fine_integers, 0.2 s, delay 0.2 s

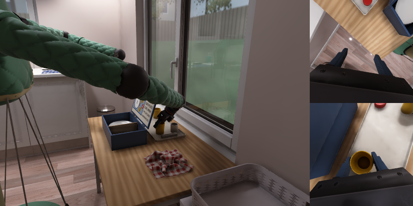R 815 60 63, -35 47 -81, 80 59 0, 59. L 649 470 251, 0 0 -100, -82 -57 0, 80. Base. Camera 447 -1022 531, 29 92 -28, 95 -30 0
81464,5977,6264,-11501,-22781,-3699,5918,64896,47021,25119,27804,-14543,19,7966,0,0,0

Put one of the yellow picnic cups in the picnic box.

80764,2421,10385,-10714,-23136,-3439,5382,64903,47039,25108,27805,-14542,19,7967,1,-6,-5
